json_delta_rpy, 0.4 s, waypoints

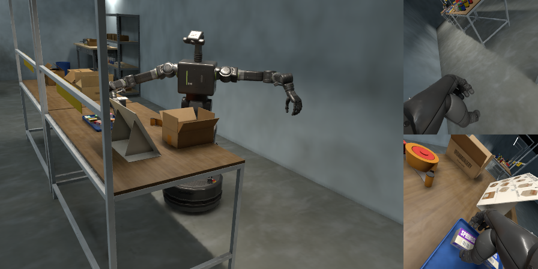R 460 -458 846, 0 0 -100, 61 79 0, 60, tips 15 9 124, 21 84 126, 4 84 125, -12 85 122, -28 87 110. L 407 693 980, -6 -5 -100, -76 -64 7, 40, tips 15 -19 124, 21 -74 126, 4 -75 125, -13 -75 121, -27 -77 109. Base. Camera 2499 445 1491, -93 -15 -32, -17 98 5

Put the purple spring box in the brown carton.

{"right": {"position": {"x": 0.3, "y": -0.4, "z": -34.3}, "rotation": {"roll": 0.0, "pitch": 0.0, "yaw": -0.1}, "thumb": {"thumb_x": 0.2, "thumb_y": 0.5, "thumb_z": 0.0}, "index": {"index_x": 0.0, "index_y": 0.5, "index_z": -0.1}, "middle": {"middle_x": 0.3, "middle_y": 0.3, "middle_z": 0.0}, "ring": {"ring_x": -0.1, "ring_y": 0.0, "ring_z": 0.0}}, "left": {"position": {"x": 0.3, "y": -0.2, "z": -0.1}, "thumb": {"thumb_x": -0.1, "thumb_y": 0.5, "thumb_z": 0.0}, "index": {"index_x": 0.0, "index_y": 0.1, "index_z": 0.0}, "middle": {"middle_x": 0.0, "middle_y": -0.7, "middle_z": -0.2}, "ring": {"ring_x": 0.0, "ring_y": -0.5, "ring_z": 0.5}, "little": {"little_x": 0.3, "little_y": 0.2, "little_z": 0.5}}, "base": {"forward": 0.0, "left": -0.1, "turn_left": 0.0}}
